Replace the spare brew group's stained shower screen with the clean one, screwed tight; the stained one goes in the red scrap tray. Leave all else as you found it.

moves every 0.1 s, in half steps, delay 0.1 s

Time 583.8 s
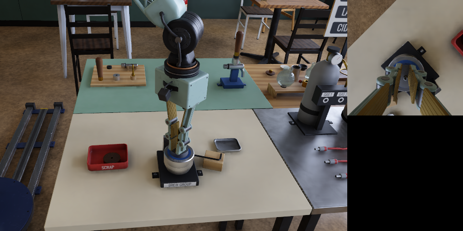C533 R514650433500600501427500568017e428486455

R529500524
R527500524
R510500522
R489500518
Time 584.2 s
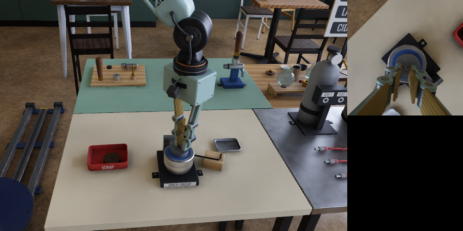C533 R518650438499600500427499568016e431489458

R478498503
R476500485
R471500476
R473500476
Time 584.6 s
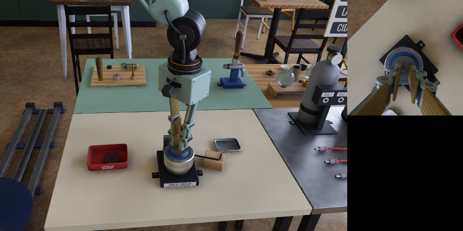C533 R515650437501600500427501568018e429486458

R490500476
R507498478
R521498495
R526500514
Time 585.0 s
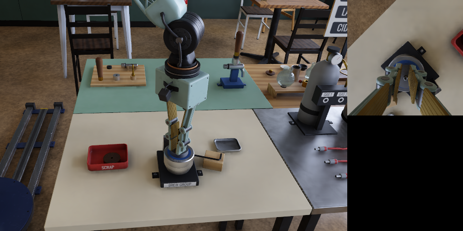C533 R514650433500600501427499568018e428486455

R531500523
R527500524
R510500522
R489500518
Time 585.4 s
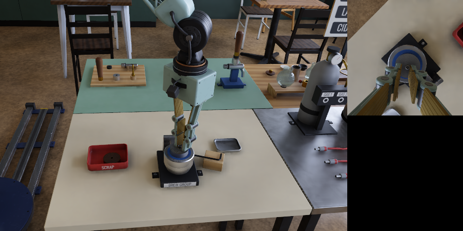C533 R518650438499600500427499568016e431489458

R478500503
R476500485
R471500476
R473500476
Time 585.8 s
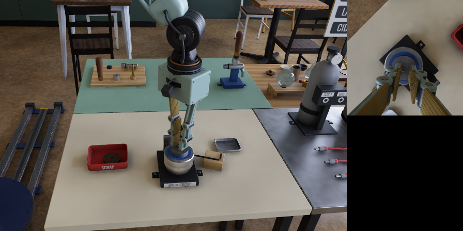C533 R514650437501600500427501568018e429486458

R490500478
R511500482
R522502497
R526502514
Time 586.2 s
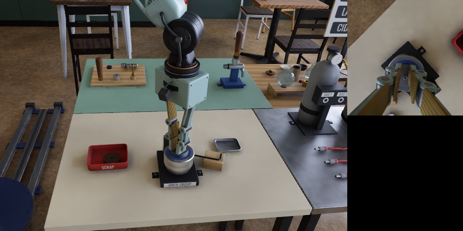C533 R514650433500600501427500568017e428486455

R531500523
R527500524
R508500523
R489500518
